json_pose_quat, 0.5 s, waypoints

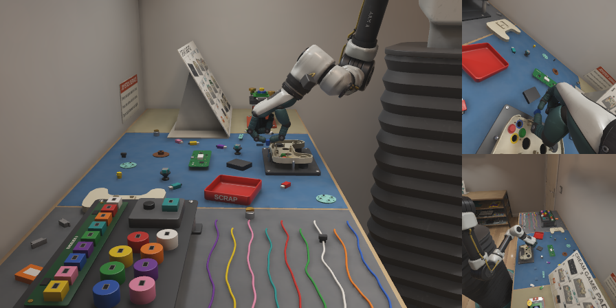R 277 -377 59, 0 -1 -100, 41 -91 0, 1, tips 18 34 106, 18 57 108, 7 43 70, -9 40 62, -21 40 56. Base. Camera 1219 76 372, -82 -48 -31, -51 86 0
{"arm": {"position": [0.277, -0.377, 0.059], "rotation": [0.003, 0.978, 0.211, -0.002], "gripper": 0.001, "thumb": [0.018, 0.034, 0.106], "index": [0.018, 0.057, 0.108], "middle": [0.007, 0.043, 0.070], "ring": [-0.009, 0.040, 0.062], "little": [-0.021, 0.040, 0.056]}, "base": [0.000, 0.000, 0.000]}

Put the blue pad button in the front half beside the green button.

{"arm": {"position": [0.277, -0.347, 0.049], "rotation": [0.001, 0.977, 0.213, -0.001], "gripper": 0.000, "thumb": [0.017, 0.034, 0.106], "index": [0.019, 0.055, 0.107], "middle": [0.007, 0.043, 0.071]}}
